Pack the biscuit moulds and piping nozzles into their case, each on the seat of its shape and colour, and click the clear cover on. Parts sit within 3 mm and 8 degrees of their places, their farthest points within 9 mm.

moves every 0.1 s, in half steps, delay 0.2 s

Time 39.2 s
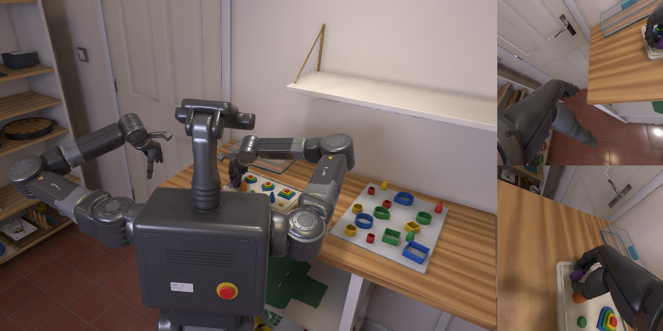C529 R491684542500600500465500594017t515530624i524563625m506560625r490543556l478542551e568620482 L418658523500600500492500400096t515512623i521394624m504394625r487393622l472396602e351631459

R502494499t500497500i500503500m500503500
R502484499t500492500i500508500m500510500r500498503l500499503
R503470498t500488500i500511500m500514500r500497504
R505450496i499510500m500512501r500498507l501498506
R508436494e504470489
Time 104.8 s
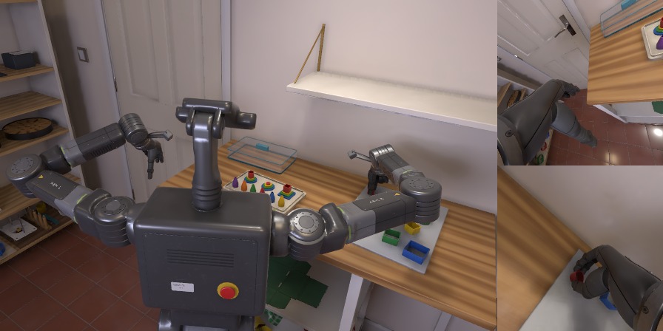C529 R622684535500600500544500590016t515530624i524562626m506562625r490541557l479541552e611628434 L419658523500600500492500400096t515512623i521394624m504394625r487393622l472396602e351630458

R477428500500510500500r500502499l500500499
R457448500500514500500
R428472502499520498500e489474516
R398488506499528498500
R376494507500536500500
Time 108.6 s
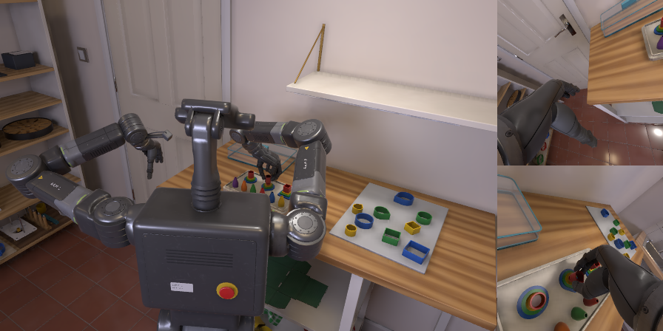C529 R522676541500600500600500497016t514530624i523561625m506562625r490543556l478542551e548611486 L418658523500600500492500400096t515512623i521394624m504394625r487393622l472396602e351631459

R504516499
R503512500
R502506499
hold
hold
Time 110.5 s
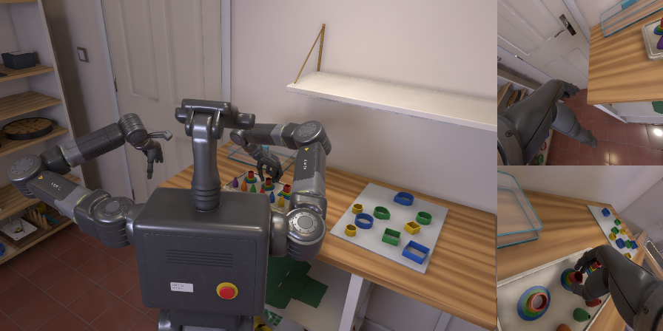C529 R522678541500600500600500497031t514523624i523569626m506570625r490542558l478541552e548612486 L418658523500600500492500400096t515512623i521394624m504394625r487393622l472396602e351631459

R537458479500496500500r500500504
R557474469500494500500r500500502l500500502e553472474
R581490458500492500500r500500502
R601496447500490500500r500500502
R616502438500490500500l500500502
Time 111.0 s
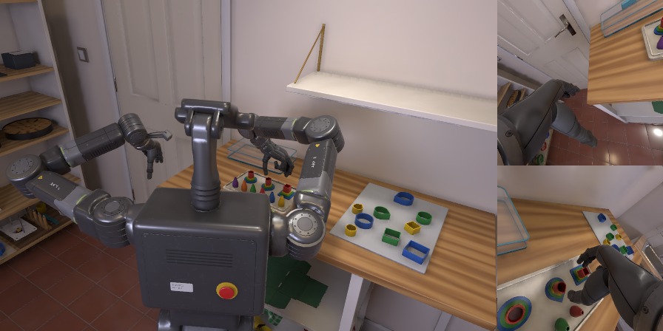C529 R530669537500600500600500501060t515509624i523584626m506585625r490541564l478540557e557606482 L418658523500600500492500400096t515512623i521394624m504394625r487393622l472396602e351631459

R621500437500488500500r500499501e611494424
R622500436500486500500r500499501l501500501e609502413
R619500435500486500500e603510405
R621502434499486498500e597518397
R619500435499486498500
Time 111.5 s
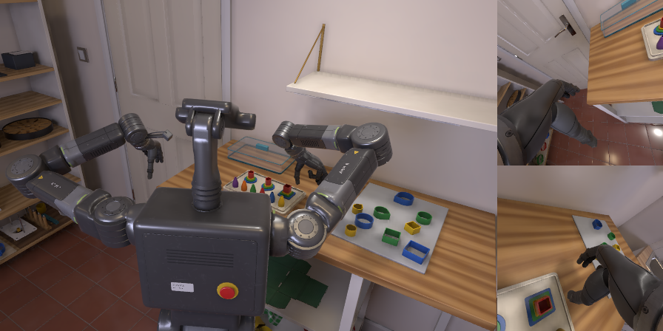C529 R560669521500600501599500512061t515509624i523584626m506585625r490541566l478540559e584604464 L418658523500600500492500400096t515512623i521394624m504394625r487393622l472396602e351630459

R621500434500486500500
R619502435500486500500
R619502435500486500500
R619500435499486498500
R619500435499486498500
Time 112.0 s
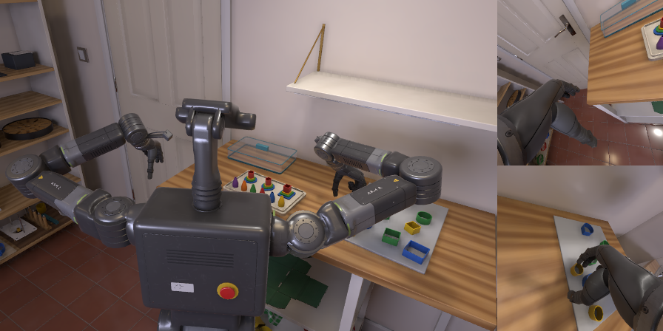C529 R591670505499600500597501525061t515509624i523584626m506585625r490540566l479540559e607614435 L418658523500600500492500400096t515512623i521394624m504394625r487393622l472396602e351630459

R621502437499486498500
R618504437500488500500
R615508439499488498500
R604514445500490497500
R586520454500492497500
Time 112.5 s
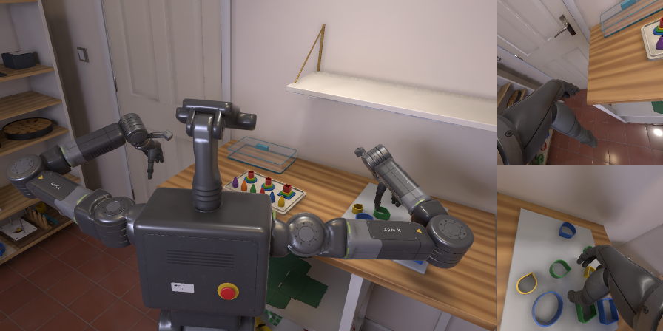C529 R622671489499600500593501536061t515509624i523584626m506585625r490540566l479540559e615637406 L419658523500600500492500400096t515512623i521394624m504394625r487393622l472396602e351630459

R563520467
R541516478499498498500
R520508490
hold
hold
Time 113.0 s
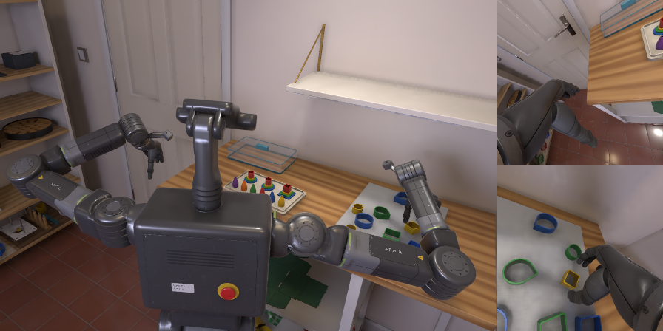C529 R640676479500600500591500541061t515509624i523584626m506585625r490540566l479540559e612650394 L419658523500600500492500400096t515512623i521394624m504394625r487393622l472396602e351630459

hold
hold
hold
R497498502
R495498504
hold
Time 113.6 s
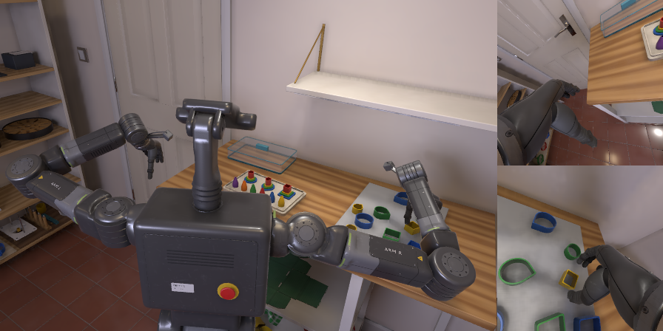C529 R640676479500600500591500541061t515509624i523584626m506585625r490540566l479540559e612650393 L419658523500600500492500400096t515512623i521394624m504394625r487393622l472396602e351630459

hold
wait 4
R497514500t500506500i500495500m501494500
R496530498500498500500t500512500i500489500m501489500
R496536498t500512500i500488500m500488500
R499530498t500511500i500489500m500489500
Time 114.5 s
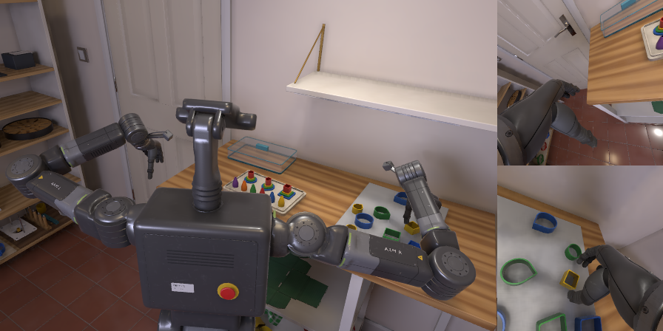C529 R640677480500600500591500541059t515510624i523583626m506584625r490540566l479540559e612650393 L419658523500600500492500400096t515512623i521394624m504394625r487393622l472396602e351630459

R498522501t500503500i500494500m500495500
R498514501t500502500i500496500m500496500
Ri500498499m500498499
Rt501508498i500497499m500496498r500500498l500500498
Rt501514497i499495499m500495498r500500497
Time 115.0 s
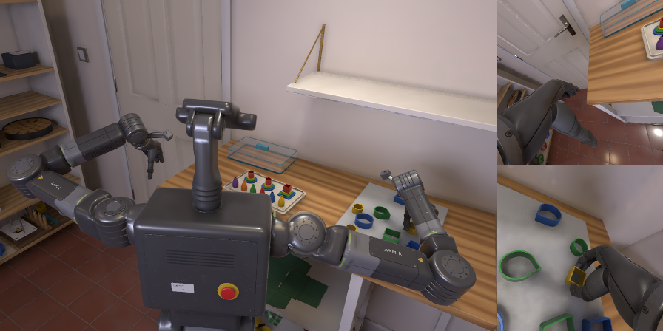C529 R639684479500600500591500542034t515521625i524570626m507570626r490540566l479540559e612651391 L419658523500600500492500400096t515512623i521394624m504394625r487393622l472396602e351630459

Ri499494499l501500497
Rt501514497i499492498m499493498r500500497
Rr500500497l501500498
Rl500500498
Rr500500497l500500498
hold
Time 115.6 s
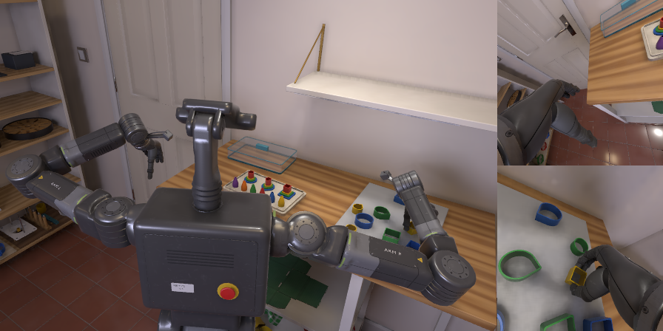C529 R639684479500600500591500542031t515523624i523569625m506569625r490540561l479540555e612651391 L419658523500600500492500400096t515512623i521394624m504394625r487393622l472396602e351630459

Rr500501497l500501498
hold
R498488501
R498470501r499501498l500501498
R498448501
R496432501500498500500
R485430507500496500500t500514497m500494499r500502499
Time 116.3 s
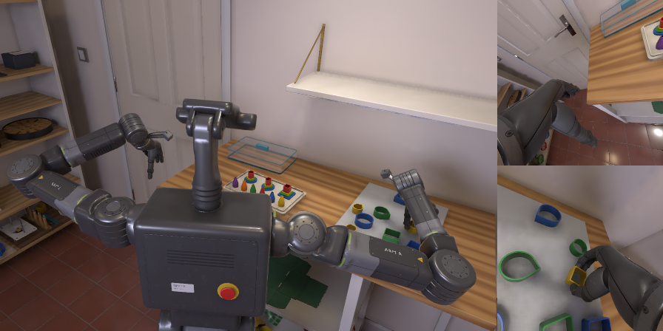C529 R639682479500600500591500542031t515523624i523569625m506569625r490541557l479541552e612651392 L419658523500600500492500400096t515512623i521394624m504394625r487393622l472396602e351630459

R470444513500494500500
R448468525500494500500
R425484538500492500500
R406494548500488500500
R390498555500484500500
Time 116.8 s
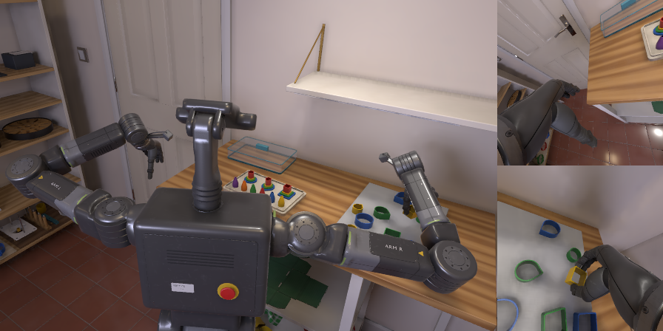C529 R634668482500600500589500545031t515523624i523569625m506569625r490543556l478542551e613646396 L419658523500600500492500400096t515512623i521394624m504394625r487393622l472396602e351630459

R380498558500484500500
R377498560498482501500
R377498560498480501500e494436578
R379498559501480502500e488432583
R379496559501480502500e479428590
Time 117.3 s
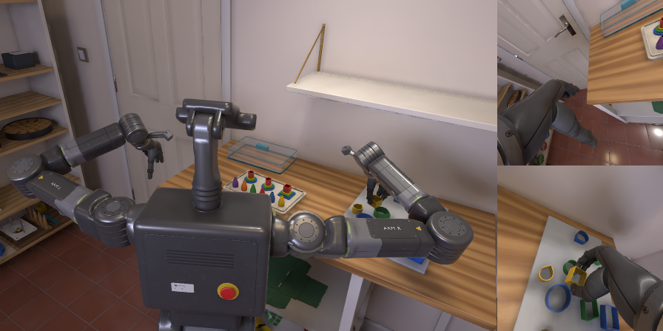C529 R606668496500600500583500556031t515523624i523569625m506569625r490543556l478542551e615634410 L419658523500600500492500400096t515512623i521394624m504394625r487393622l472396602e351630459

R379498559501480502500e470430594
R379500559500480500500
R379498559501482502500
R377498560501482502500
R377498557501482502500e433458600
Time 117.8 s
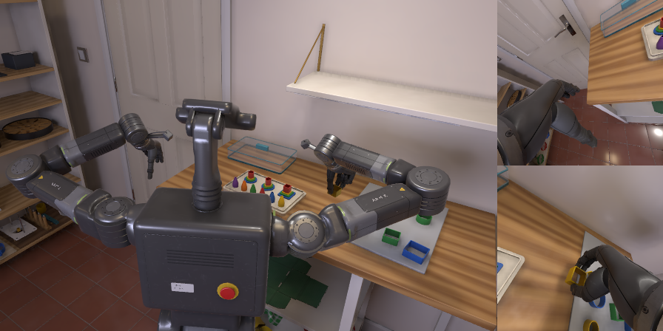C529 R575668511500600500572500570031t515523624i523569625m506569625r490543556l478542551e609617433 L418658523500600500492500400096t515512623i521394624m504394625r487393622l472396602e351630459

R386498553500484500500e430462590
R402498546500488500500
R424506536501492502500
R450514524501494502500
R476516511t502514497m500493498
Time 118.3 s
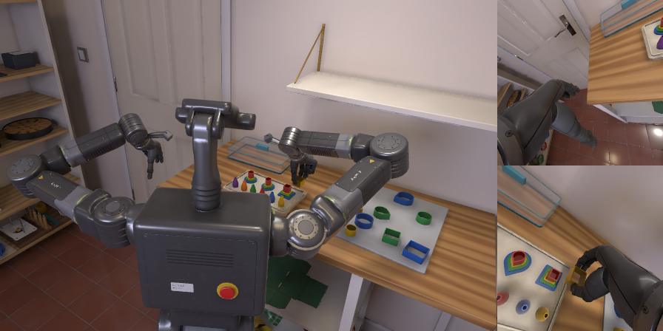C529 R546668525501600499561500579031t515523624i523569625m506569625r490543556l478542551e592607457 L418658523500600500492500400096t515512623i521394624m504394625r487393622l472396602e351631459

hold
hold
hold
hold
hold
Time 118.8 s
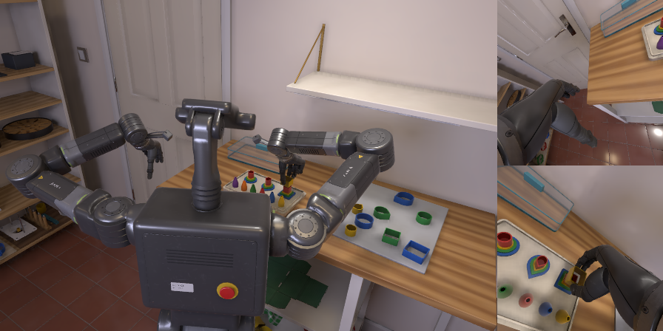C529 R539671529500600500559500580031t515523624i523569625m506569625r490543556l478542551e587607463 L418658523500600500492500400096t515512623i521394624m504394625r487393622l472396602e351631459

R505498496
hold
R504498495
hold
hold
hold
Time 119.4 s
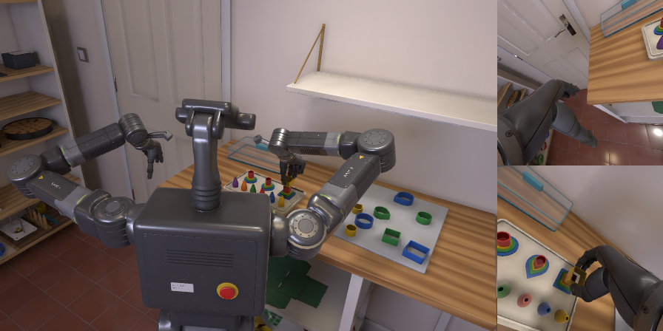C529 R539671528500600500559500580031t515523624i523569625m506569625r490543556l478542551e588608463 L418658523500600500492500400096t515512623i521394624m504394625r487393622l472396602e351631459

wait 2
R502514499
R501532502500502500500
R503540500
R502534499e496508508
R502526499
R500518497
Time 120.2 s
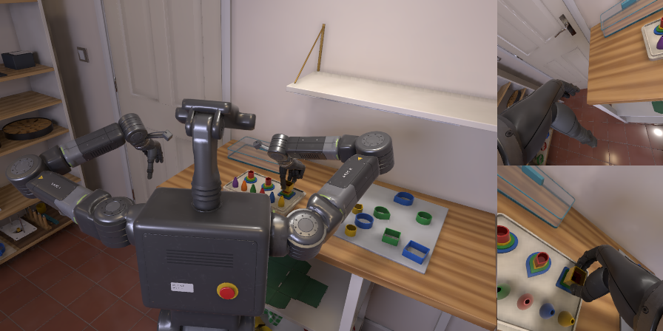C529 R539677529500600500560500580031t515523624i523569625m506569625r490543556l478542551e588610464 L418658523500600500492500400096t515512623i521394624m504394625r487393622l472396602e351631459

hold
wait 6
Rt500507499i500497500m500497499
R502498499t499500500i500499500m500499500
Rt500499500i500501500m500501500
Rt500499500i500502500m500502500
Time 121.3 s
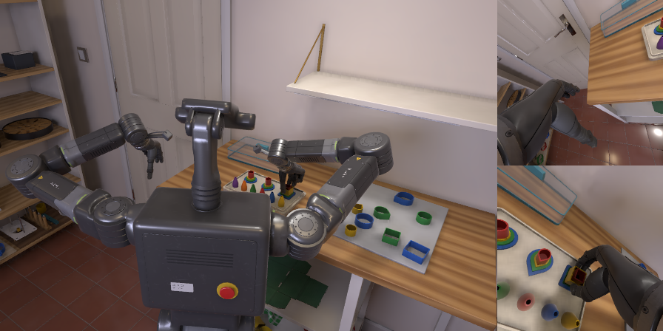C529 R539680529500600500560500580031t515522624i524569625m506569625r490543556l478542551e587611465 L418658523500600500492500400096t515512623i521394624m504394625r487393622l472396602e351630459

R500498497t500499500i500503500m500503500
R500496497t500498500i500503500m500503500
R500486497t500492500i500508500m500509500r500498504l500499503
R500472497t500489500i500512500m500512500
R504456495502496499500t500492500r500498507l501498506
R509450488500492500500r500500504
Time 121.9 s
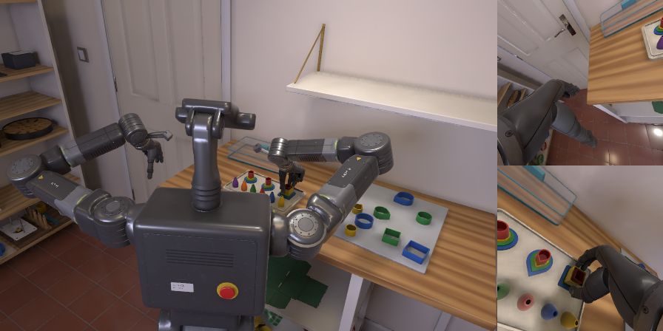C529 R539679529500600500560500580045t515516624i524576625m507577626r490542558l478541552e587611465 L418658523500600500492500400096t515512623i521394624m504394625r487393622l472396602e351630459

R522456476500488500500r500500504l500500503
R535468460500486500500t500499500r500500502l500500502
R550484441500480500500r500500502l500500502
R565496424500472500500r500500502e577528397
R580504410500466500500
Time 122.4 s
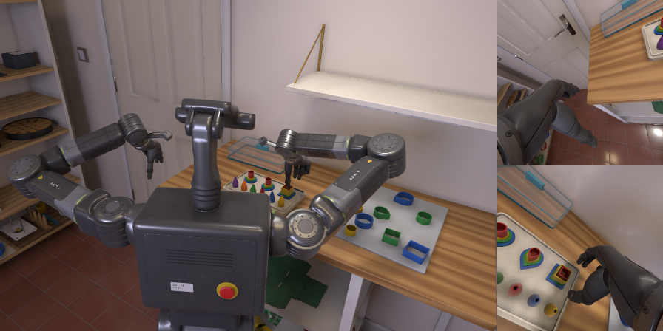C529 R544669523500600500552500585059t515510624i524584625m507584625r490541564l478540558e593608457 L418658523500600500492500400096t515512623i521394624m504394625r487393622l472396602e351630459

R586504403500460500500r500499501
R588504399498458501500
R587504397498458501500
R584506399500458500500
R584510402499460498500e488634350
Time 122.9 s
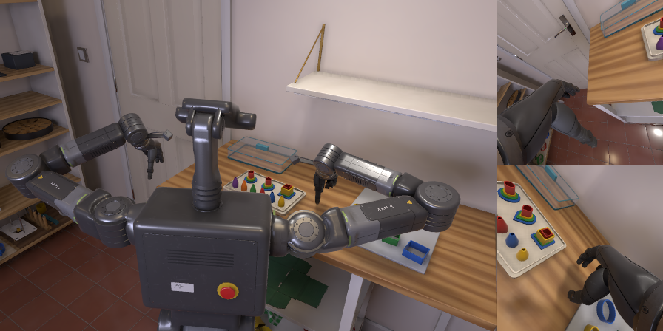C529 R565670500500600500522500597059t515509624i524584625m507584625r490540566l478539559e613624422 L419658523500600500492500400096t515512623i521394624m504394625r487393622l472396602e351630459

R575516414499468498500e471618381
R563522428497476500500
R548522448497484500500
R533516464499488498500
R517510482
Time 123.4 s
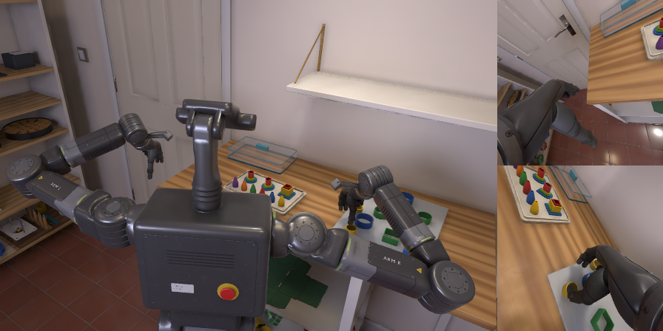C529 R582673479500600501496499600059t515509624i524584625m507584625r490540566l478539559e610655388 L418658522500600500492500400096t515512623i521394624m504394625r487393622l472396602e351631459

hold
hold
hold
hold
hold
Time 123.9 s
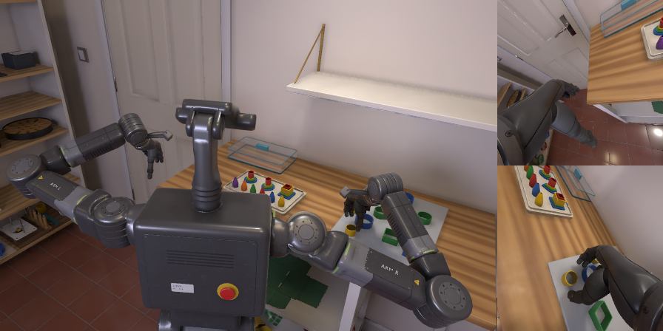C529 R587676474500600500490500600059t515509624i524584625m507584625r490540566l478539559e607660382 L418658523500600500492500400096t515512623i521394624m504394625r487393622l472396602e351630459

R497500502
hold
hold
R500498503
hold
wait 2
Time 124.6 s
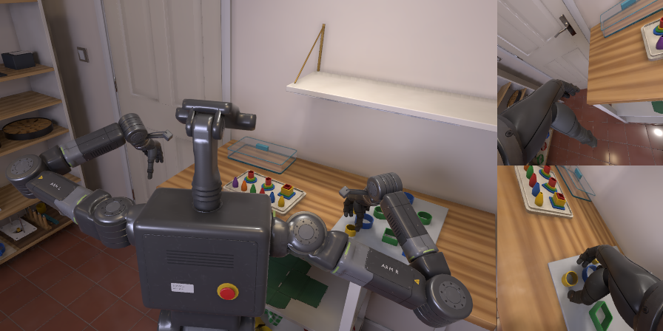C529 R586676475500600500490500600059t515509624i524584625m507584625r490540566l478539559e607659382 L418658523500600500492500400096t515512623i521394624m504394625r487393622l472396602e351630459

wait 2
R497516500t500506500i500494500m500494500
R497532500t500511500i500489500m500489500e491512489
R497538500t500512500i500488500m500488500e490514487
R500530500t500511500i500489500m500489500e491512489
R500522500t500503500i500495500m500494500
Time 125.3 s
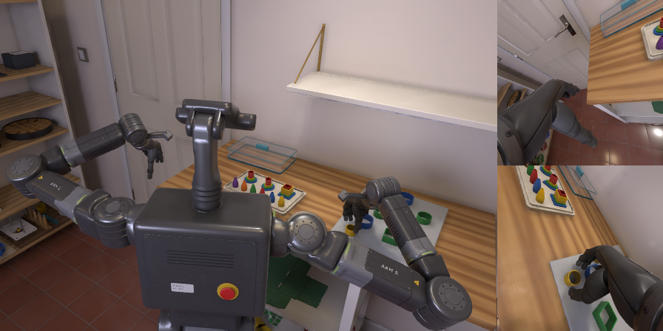C529 R586680475500600500491500600045t515516625i524576625m507576626r490540566l478539559e606660381 L418658523500600500492500400096t515512623i521394624m504394625r487393622l472396602e351630459

R498514501t500503500i500497500m500496500
R498506501t500502499m500499499
Rt501508498i500496499m500497498r500500498l501500499
Rt501513497i499494498m500495498r500500497l501500497
Rt501513497i499493498m500494498
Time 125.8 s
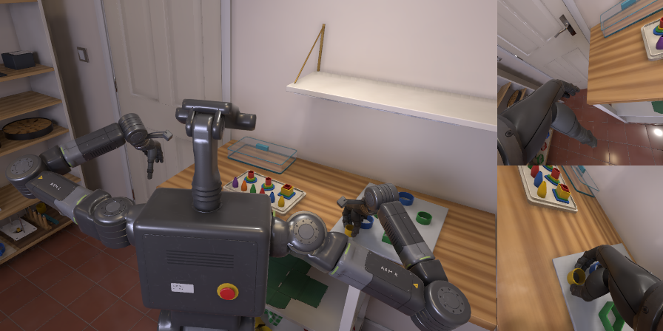C529 R586685475500600500490500600031t515522624i524569626m506569625r490540566l478539559e605662379 L418658523500600500492500400096t515512623i521394624m504394625r487393622l472396602e351630459

Rt501513497m499493498r500500497
Rr500500497l500500498
Ri499493499l500500498
Rr500500497l500501498
hold
Rr500501497l500501498
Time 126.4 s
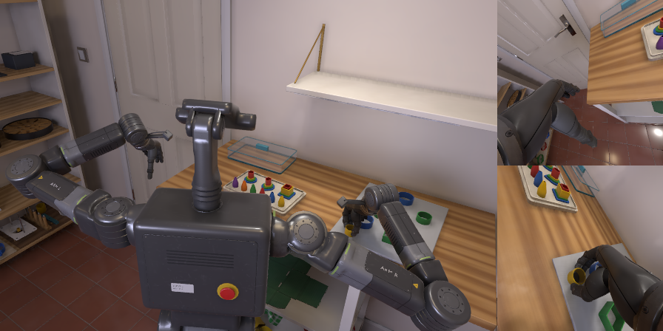C529 R586685475500600500490500600029t515524624i524568625m506568625r490540561l479539555e605662379 L418658523500600500492500400096t515512623i521394624m504394625r487393622l472396602e351630459

hold
R498488501
R498470501r500501499l500501498
R498448501
R498432504e516484528
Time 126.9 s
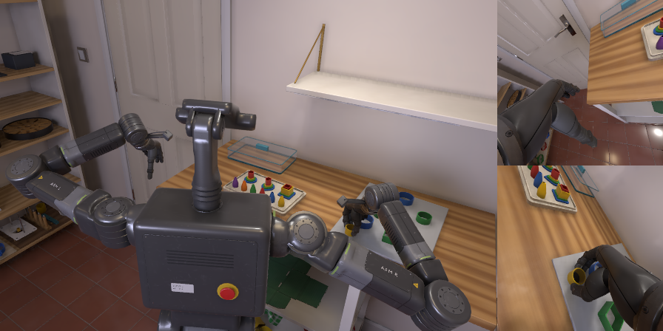C529 R586683475500600500491500600029t515524624i524568625m506568625r490541558l478541552e605661379 L418658523500600500492500400096t515512623i521394624m504394625r487393622l472396602e351631459

R489432511t500513497i499493498r499501499e521476540
R476448524
R458470540498500501500
R440484559
R422496576
